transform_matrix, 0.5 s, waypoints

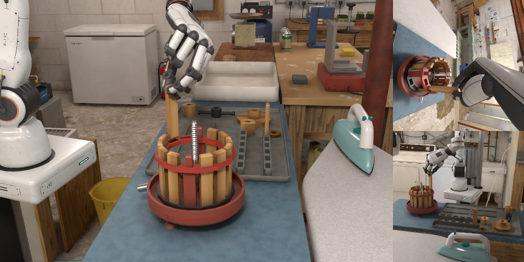R 568 -18 286, -26 -55 -80, 89 -45 2, 7, tips 21 51 177, 34 79 178, 9 80 178, -14 60 80, -31 59 72. Base. Camera 941 -816 538, -34 86 -38, 93 36 -2
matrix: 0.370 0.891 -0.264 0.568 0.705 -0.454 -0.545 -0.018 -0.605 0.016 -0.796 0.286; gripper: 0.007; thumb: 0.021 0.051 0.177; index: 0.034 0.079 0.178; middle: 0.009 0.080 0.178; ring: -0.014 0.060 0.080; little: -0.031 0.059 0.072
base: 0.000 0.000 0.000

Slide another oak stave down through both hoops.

matrix: 0.376 0.887 -0.269 0.568 0.693 -0.462 -0.553 -0.019 -0.615 0.021 -0.789 0.236; gripper: 0.000; thumb: 0.022 0.062 0.174; index: 0.032 0.072 0.176; middle: 0.009 0.075 0.175; little: -0.030 0.059 0.072
